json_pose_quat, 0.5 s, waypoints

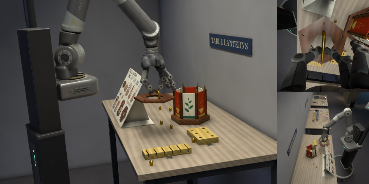R 415 -162 227, 1 -1 -100, 99 -12 1, 5, tips 0 -14 176, 30 95 177, 0 14 178, -30 94 177. Base. Camera -483 -1592 614, 48 85 -23, 86 -50 -6
{"arm": {"position": [0.415, -0.162, 0.227], "rotation": [0.004, 0.750, 0.662, 0.001], "gripper": 0.005, "thumb": [0.000, -0.014, 0.176], "index": [0.030, 0.095, 0.177], "middle": [0.000, 0.014, 0.178], "ring": [-0.030, 0.094, 0.177]}, "base": [0.000, 0.000, 0.000]}

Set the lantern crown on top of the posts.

{"arm": {"position": [0.583, -0.133, 0.303], "rotation": [0.013, 0.769, 0.639, 0.007], "gripper": 0.000, "thumb": [0.000, 0.004, 0.167], "middle": [0.000, -0.015, 0.164]}}
